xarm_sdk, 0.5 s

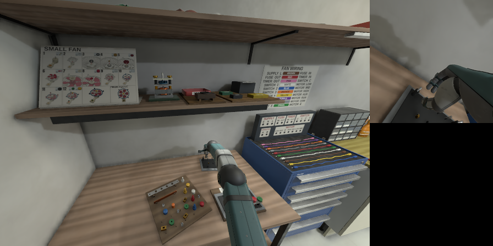R 869 -41 94, 17 -1 -99, 98 -7 17, 23, tips 15 27 124, 21 64 125, 4 66 125. Base. Camera 33 169 736, 92 -4 -39, -4 -100 0
arm.set_servo_cartesian([868.9, -40.8, 93.5, 170.3, -0.2, 85.8])
arm.set_gripper_position(200)
arm.move_thumb(15.2, 27.1, 124.0)
arm.move_index(21.1, 63.7, 125.0)
arm.move_middle(3.9, 65.6, 124.6)
base.move(0.0, 0.0, 0.0)

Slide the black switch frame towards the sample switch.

arm.set_servo_cartesian([893.6, -26.2, 73.2, 169.0, 0.0, 87.1])
arm.set_gripper_position(215)
arm.move_thumb(15.2, 27.0, 124.3)
arm.move_index(21.0, 65.7, 124.8)
arm.move_middle(3.9, 66.3, 125.6)
base.move(-0.1, 0.0, 0.0)
